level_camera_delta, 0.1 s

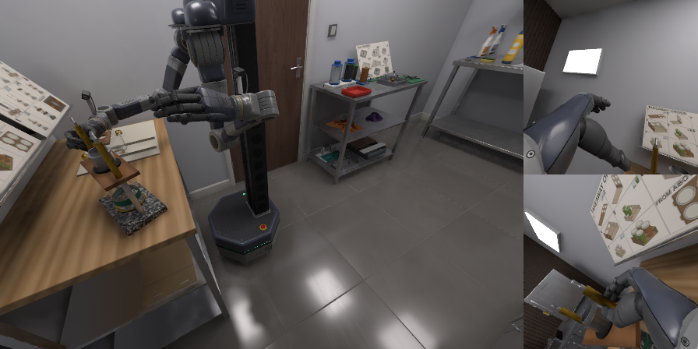R -579 288 568, 73 3 -69, -69 3 -73, 12, tips 14 30 124, 23 57 125, 7 58 125, -10 43 56, -22 42 51. L -212 165 446, -96 26 -13, 8 67 74, 96, tips 15 12 123, 21 -106 124, 4 -106 125, -13 -107 122, -28 -104 102. Base. Camera 1385, -3 62 78, 100 5 0

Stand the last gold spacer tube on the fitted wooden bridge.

R500500499500500500502t500498500i500502500m500502500r500500500l500500500 L500500500500500500500 B500500500
